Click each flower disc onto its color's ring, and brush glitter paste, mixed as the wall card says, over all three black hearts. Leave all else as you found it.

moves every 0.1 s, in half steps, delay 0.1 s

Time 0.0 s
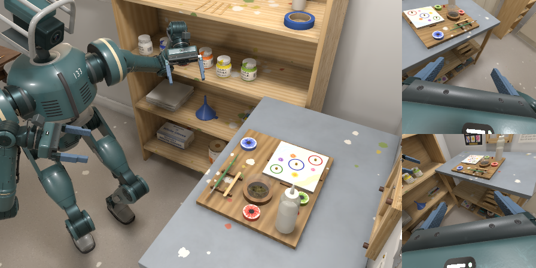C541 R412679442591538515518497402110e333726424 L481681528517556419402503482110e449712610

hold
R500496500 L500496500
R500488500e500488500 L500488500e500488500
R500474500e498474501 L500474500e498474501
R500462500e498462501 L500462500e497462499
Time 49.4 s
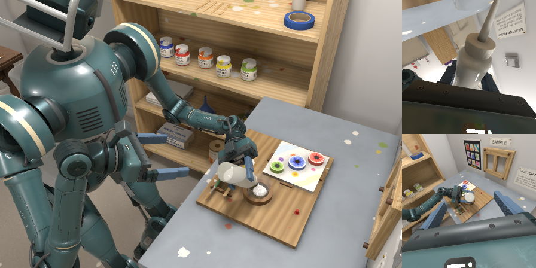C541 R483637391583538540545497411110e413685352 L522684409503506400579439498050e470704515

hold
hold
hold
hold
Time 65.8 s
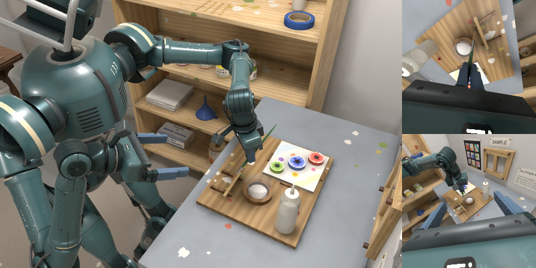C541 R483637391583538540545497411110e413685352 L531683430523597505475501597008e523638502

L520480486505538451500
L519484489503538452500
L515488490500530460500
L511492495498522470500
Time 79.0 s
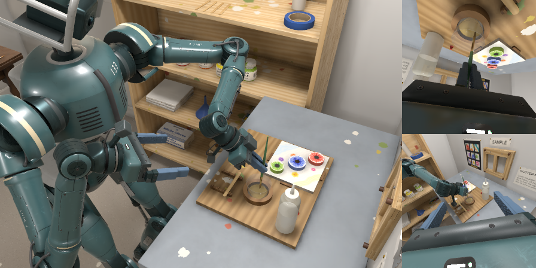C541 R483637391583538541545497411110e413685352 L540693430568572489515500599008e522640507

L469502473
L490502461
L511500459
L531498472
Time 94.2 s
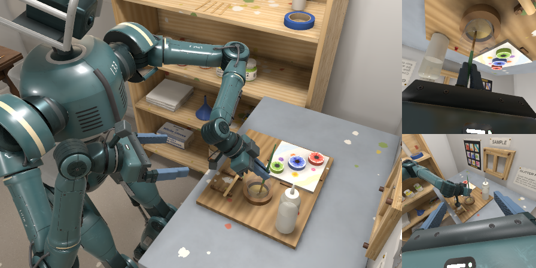C541 R483637391583538541545497411110e412685352 L543695425568572489516500599008e523642503

L472500529
L461500512
L461500488
L470502470
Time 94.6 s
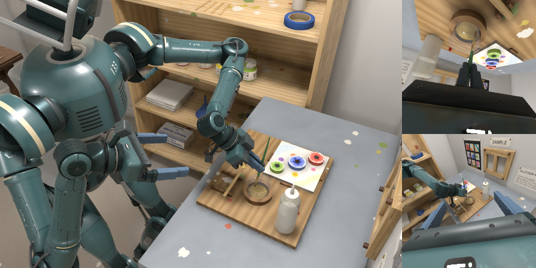C541 R483637391583538541545497411110e412685352 L538694431568572489516501599008e522642508

L490502461
L509500460
L528500471
L540500487
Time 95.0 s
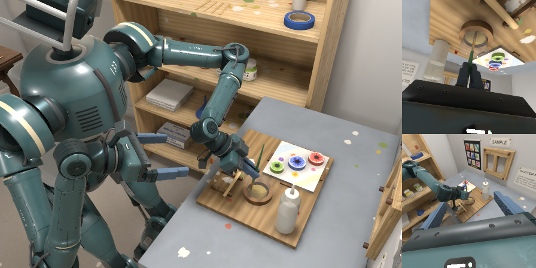C541 R483637391583538540545497411110e412685352 L536695424568572489515500599008e522643500

L539500512
L527500529
L507500537
L489500537
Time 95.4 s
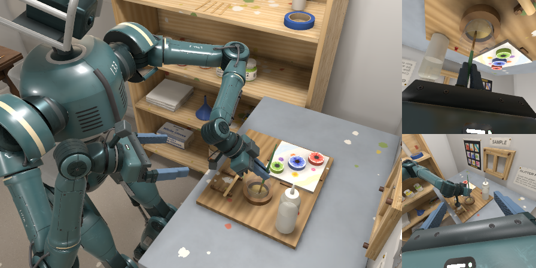C541 R483637391583538541545497411110e412685352 L543695425568572489516500599008e523642503

L476500523
L468500507
L471500490
L480500477
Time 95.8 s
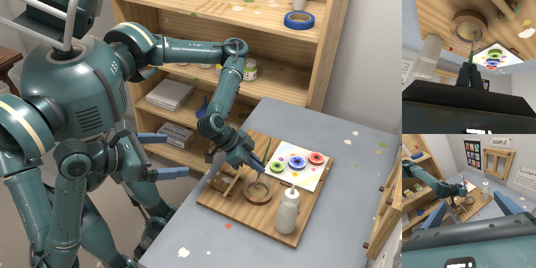C541 R483637391583538541545497411110e412685352 L539694430568572489516500599008e522642507

L496500473
L507500474
L519500484
L522500496
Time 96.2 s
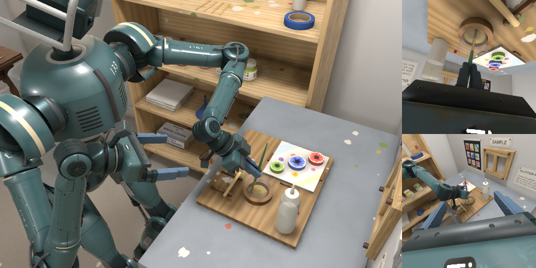C541 R483637391583538540545497411110e412685352 L537695425568572489515500599008e522642501

L520500508
L513500514
L507500510
hold
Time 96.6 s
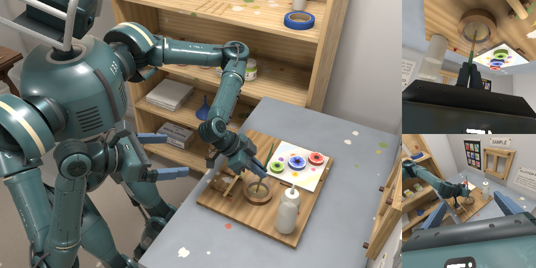C541 R483637391583538540545497411110e412685352 L541695426568572489516500599008e523642503

hold
hold
L503468501
L508438503
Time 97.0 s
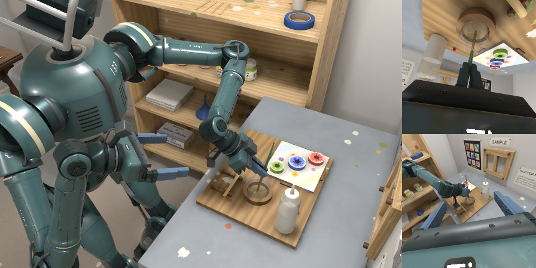C541 R483637391583538540545497411110e412685352 L541695426568572489516500599008e522642504

L513422514499500498500
L520430528499500494500
L537456558498500487500
L553488581498500483500
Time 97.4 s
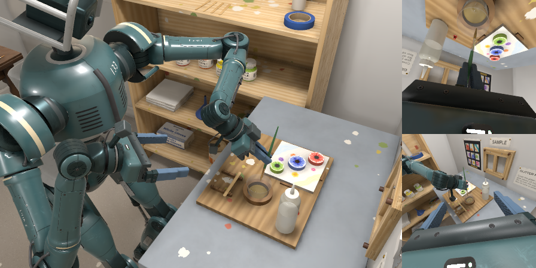C541 R483637391583538541545497411110e412685352 L544681429570571489516500599008e523635508

L554514587499500485500
L545526574499500489500
L531530549
L519530531
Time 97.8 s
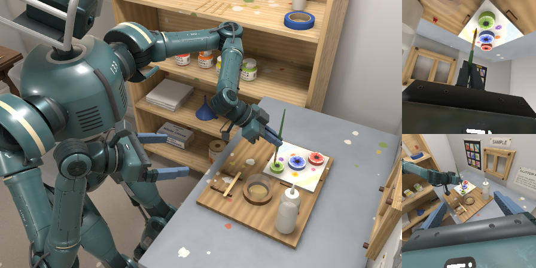C541 R483637391583538541545497411110e412685352 L554681445576563487516500599008e519636526

L511522517
L504512509
L502504504
hold
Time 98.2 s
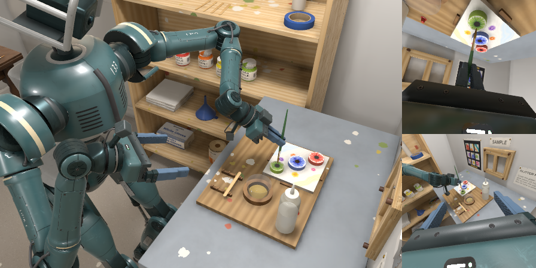C541 R483637391583538541545497411110e412685352 L557686450577563487516500599008e517637530

hold
hold
hold
L499506498
